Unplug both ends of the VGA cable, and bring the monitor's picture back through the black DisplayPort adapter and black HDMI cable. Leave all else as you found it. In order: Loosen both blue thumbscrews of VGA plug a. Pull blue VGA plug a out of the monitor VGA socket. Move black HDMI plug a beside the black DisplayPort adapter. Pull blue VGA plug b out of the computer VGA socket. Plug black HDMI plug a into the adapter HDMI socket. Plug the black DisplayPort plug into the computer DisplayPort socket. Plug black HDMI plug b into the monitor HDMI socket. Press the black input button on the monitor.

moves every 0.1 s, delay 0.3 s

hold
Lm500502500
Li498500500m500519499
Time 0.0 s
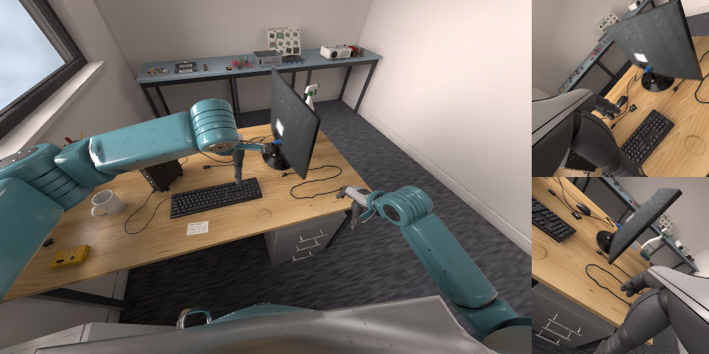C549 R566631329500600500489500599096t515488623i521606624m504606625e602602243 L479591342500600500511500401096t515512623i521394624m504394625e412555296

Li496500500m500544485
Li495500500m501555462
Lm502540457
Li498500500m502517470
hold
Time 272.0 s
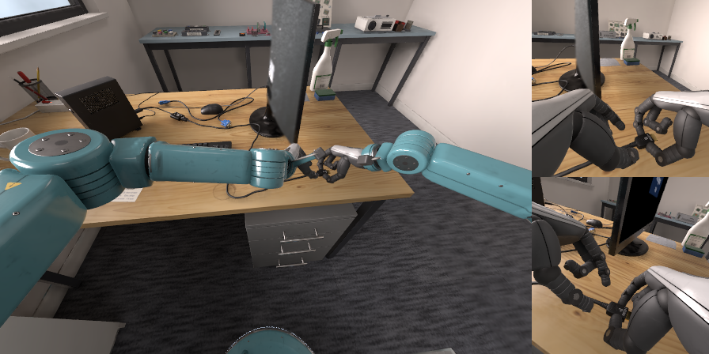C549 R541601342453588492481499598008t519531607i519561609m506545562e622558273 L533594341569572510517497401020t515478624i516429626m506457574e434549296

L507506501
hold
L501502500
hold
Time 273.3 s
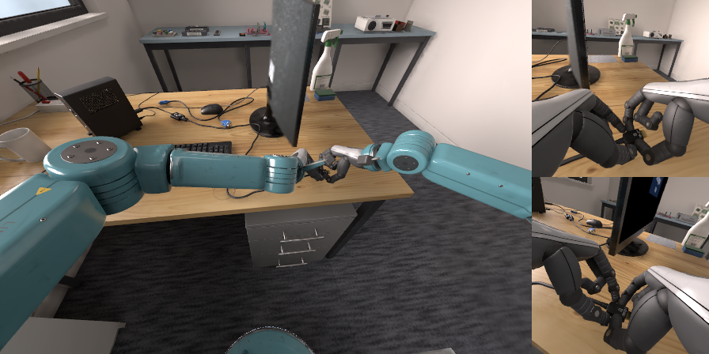C549 R541601342453588492481499598008t518531607i519561609m506545562e622558273 L537598342569572510517497402011t515471624i515435626m506457574e438551296

Lt500495499i501508498
Rt501510495i502487492 Lt502485495i503517493m501500498
Rt501512494i502486491 Lt503474491i505525489m501500497
Rt501514493i502484490 Lt503471489i505527487
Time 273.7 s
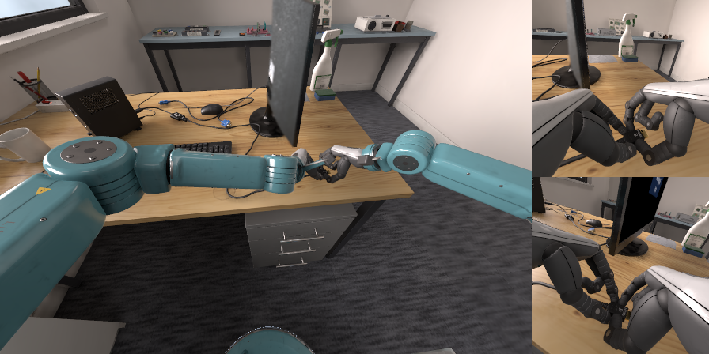C549 R541601342453588492481499598008t519531607i519561609m506545562e622558273 L537598342569572510517497402008t515471624i515439627m506457574e438551296

Rt501516492i502482489 Lm500500497
Rt502518490i503481487 Lm500500497
Rt502521488i505479486 Lt504473490m500500497
hold
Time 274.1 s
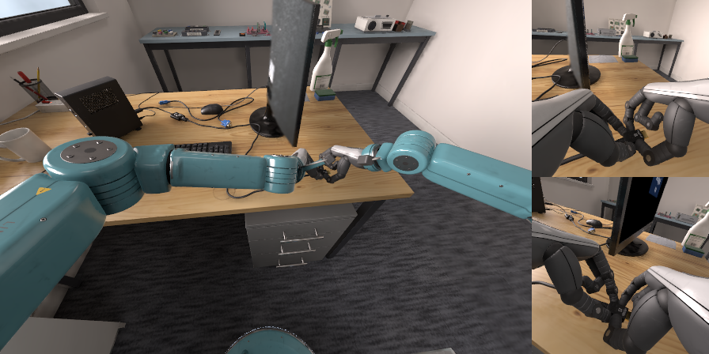C549 R541601342453588492481499598008t518531607i518561608m506545562e622558273 L537598342569572510517497402005t515469624i516440626m507456571e439551296

Lm500500497
Rt501516492i503484490
Rt500506497i501494497
Rt500499500i499500500 Lm500500497
Rt500498500i498501500
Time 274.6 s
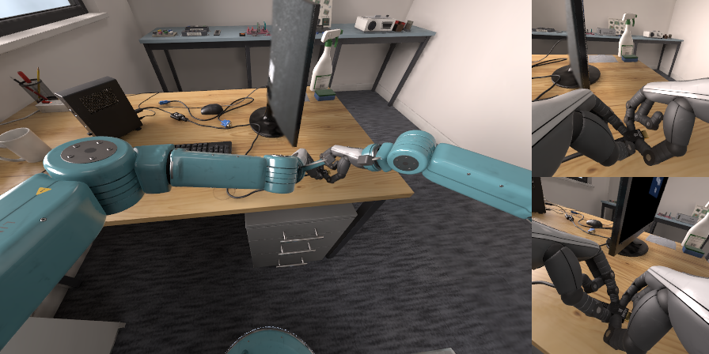C549 R541601342453588492481499598008t519531607i519561608m506545562e623558273 L537598342569572510517497402005t515468624i517440626m507456566e438551296

Rt500497500i499502500
Rt500497500i499503500 Lt503480493i503521492m500499498
Rt499494500i499508500m500499502 Lt502488496i501513495
Rt498489500i498514499m500499505 Lt502486496i501515495
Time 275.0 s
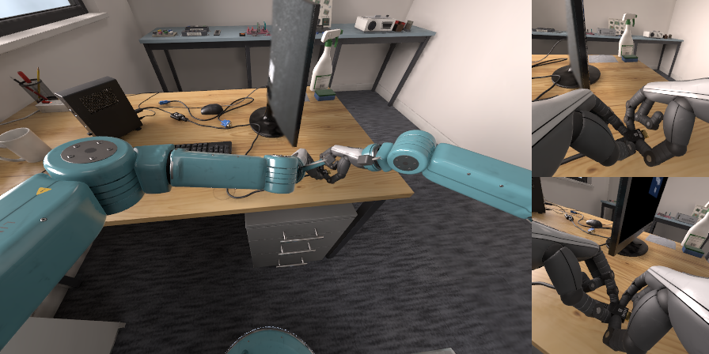C549 R541601342453588492481499598010t519529607i518562608m506545562e622558273 L537598341569572510517497402005t515469624i517440626m507456564e438551296

Rt498489500i498514499m500500506 Lt502483495i501518494
Rt498492499i499507499m500500506 Lt503487497i502513496
Rt499499499i500499500m500500506
Rt500503500m500499505 Lt502487496
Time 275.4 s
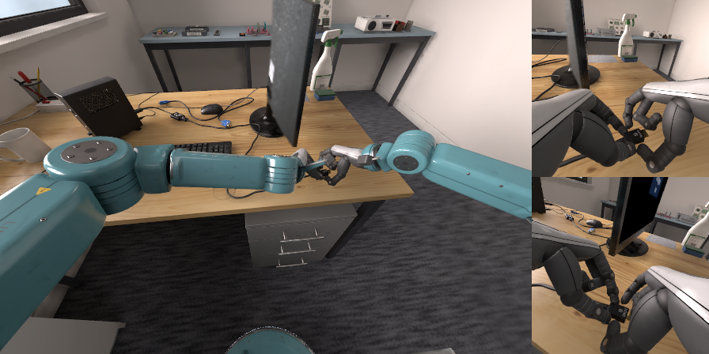C549 R541601342453588492481499598026t517518607i516574607m506544567e622558273 L537598341569572510517497402007t515469624i515440626m507455562e439551296

Rt501504500
Rt501503500
Rm500500501
R502499500t499497500i499504500 L499499500
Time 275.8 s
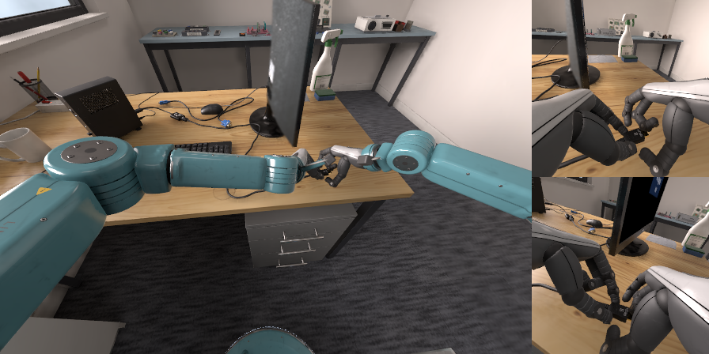C549 R541601342453588492481499598025t516519607i516574607m506544573e622558273 L537598341569572510517497402007t516469624i516440626m507455562e439551296

R508494501t499490507i499510508 L492495499
R514486503t499487513i499514516 L483490498
R519475503t499487515i500510515 L472484498500501500500e471486500
R521466503t500492510 L465479499500502500500e463481498
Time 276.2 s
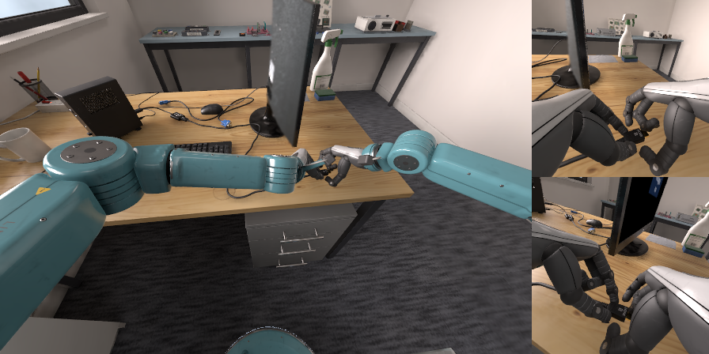C549 R543600342453588492481499598030t516516609i516578610m506544574e623557272 L536597341569572510517497402007t516469624i516440626m507455562e437550296

R519459503t502496505i500502503 L461476500499504500500t501486496i502515495e459478494
R516455503t502499502 L460475502499505500500t501483495i502518493e459478491
R513453502500498499500 L460476507500506500500t502480494i503520492e462477489
R509454501500496498500t499500500 L462479512501506501500t501487496i502513495e467477488
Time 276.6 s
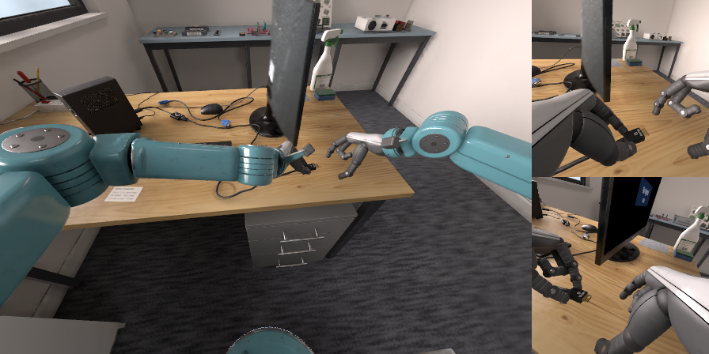C549 R551587344453588492481499598048t516503624i515589625m506544574e626551269 L522589340569572508514497401007t516469624i516440626m507455562e423543294

R504453501501492498500t498500500 L464480519501506502500e474476488
R499452500502488497500 L466482524501506502500e481477489
R496451499502486496500 L468484528502507502500t500487496e488477491
R494451498502485496500 L471486527502506502500e493480493
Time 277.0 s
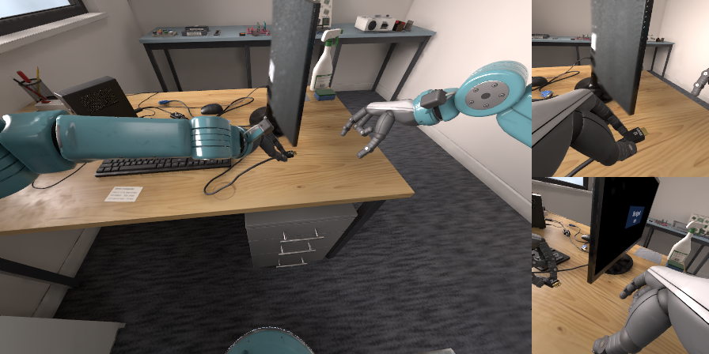C549 R555567344456589490475499597049t516503625i515591625m506544574e626546271 L506579345569573503506498400007t517469624i515440626m507455562e408533289

R493451498502485496500 L477488522502504501500e497486496
R493452498503485496500 L485492515502503501500
R493452498503484496500 L492497508501502501500
R493452498502484495500
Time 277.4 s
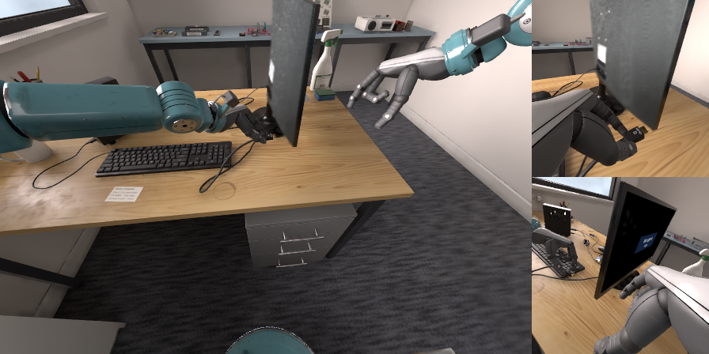C549 R553546343464592484455498589049t515503625i515591625m506544574e620541281 L494573356568574499498501400007t517469624i515440626m507455562e405526286

R493451498502485495500
R493451498503485496500
R494454498503485496500
R494458498502486496500
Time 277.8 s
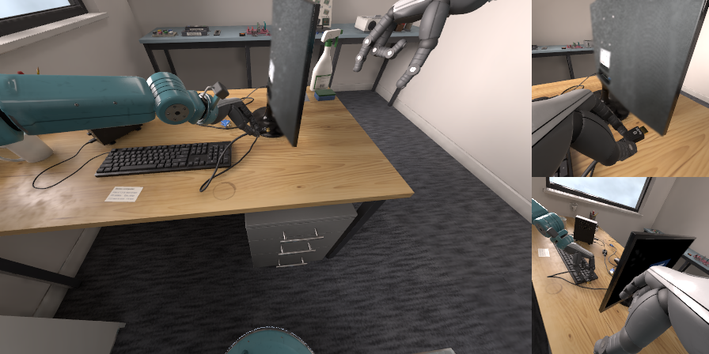C549 R551525342474595480436498576049t515503625i515591625m506544574e609530292 L492572358567574499496502400007t517469624i515440626m507455562e405525286

R495467498501490497500e476468506
R496478499501493498500e484474500
R499489500 Lt498487496
L500499500
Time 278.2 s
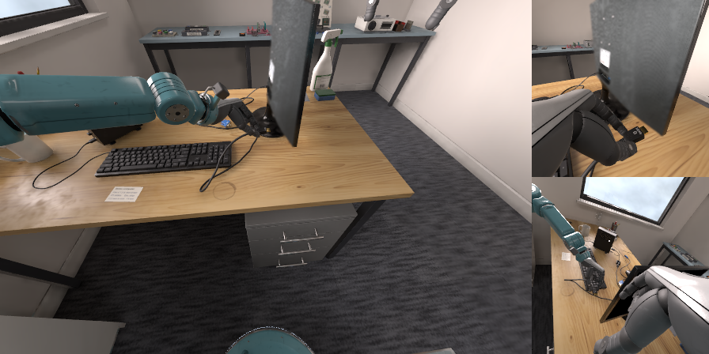C549 R549508341483596479422500562049t515503625i515591625m506544574e596516297 L492572358567574499496502400007t517469624i515440626m507455562e405525286

hold
hold
R500500500 B501500501
B506496504
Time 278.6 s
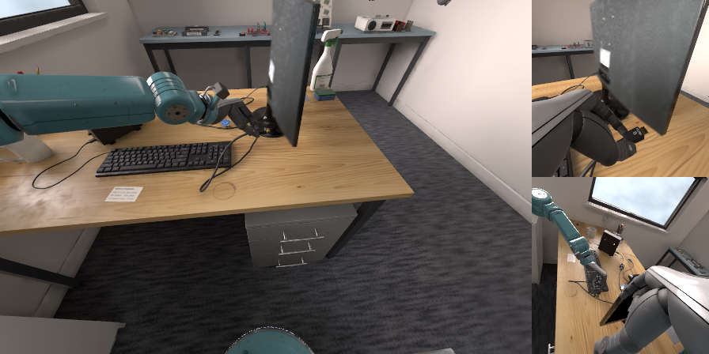C549 R548505341484596479420500560049t515503625i515591625m506544574e594512296 L492572357567574499496502400007t516469624i515440626m507455562e404525286

B515489510
R501501502500500500500 B526481517
B535474523
B542469529
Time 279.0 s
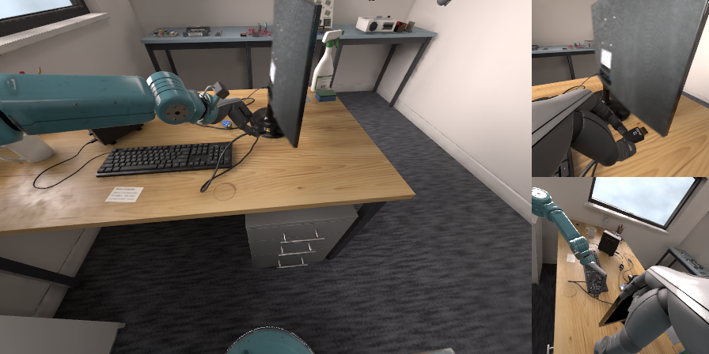C549 R548504341484597479420500560049t515503625i515591625m506544574e595512297 L492572358567574499496502400007t516469624i515440626m507455562e405525287

B548465532
B550464533
B549464533
Lt500485495i503516494 B546466531
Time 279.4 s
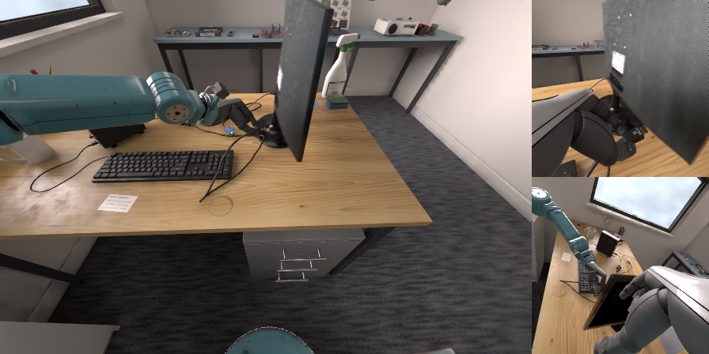C549 R548504341484597479420500560049t515503625i515591625m506544574e594512297 L492572358567574499496502400007t516469624i515440626m507455562e405525286

Lt500482494i503519493 B541470528
Lt501479493i504521492 B534476523
R499500499 Lt501476491i504524490 B524482517
Lt501474490i505526489 B514490509
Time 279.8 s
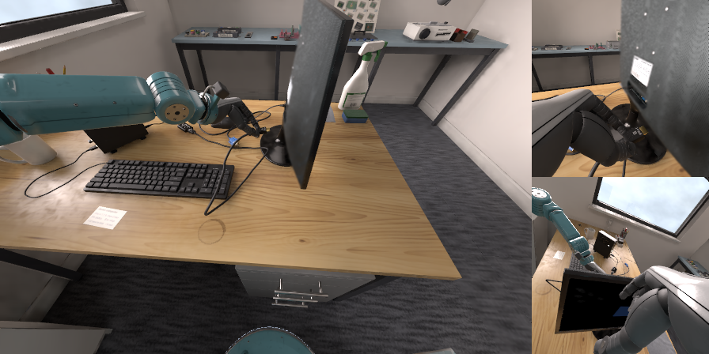C549 R548505341484597479420500560049t515503625i515591625m506544574e594512296 L492572357567574499496502400007t516469624i516440625m507455562e404525286

Lt501473489i502527488
Lt503476491i501524489
hold
Lt503484495i503517494
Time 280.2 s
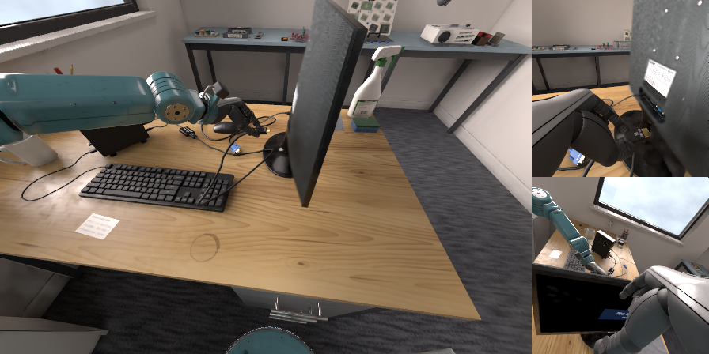C549 R548505341484596479420500560049t515503625i515591625m506544574e594512296 L492572357567574499496502400006t515469624i516440626m507455562e404525286

Lt502488497i502513496
hold
hold
hold
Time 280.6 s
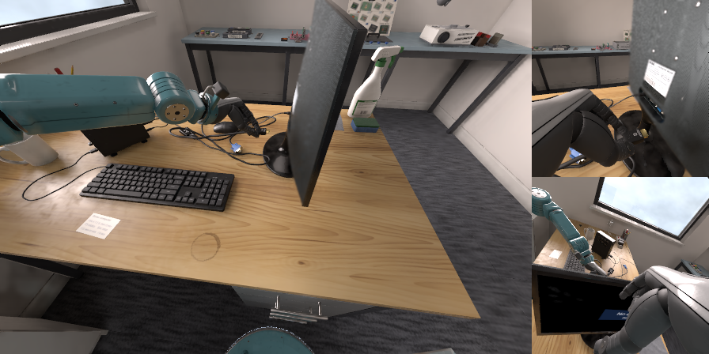C549 R548505341484597479420500560049t515503625i515591625m506544574e594512296 L492572357567574499496502400007t515469624i515440626m507455562e404525286

hold
hold
hold
hold
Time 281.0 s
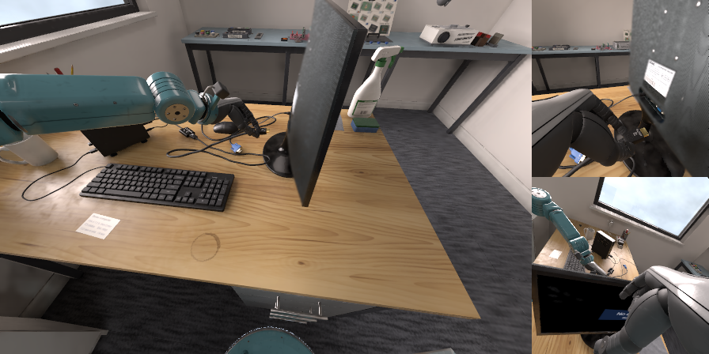C549 R548505341484597479420500560049t515503625i515591625m506544574e594512296 L492572357567574499496502400007t515469624i515440626m507455562e404525286

hold
hold
hold
hold
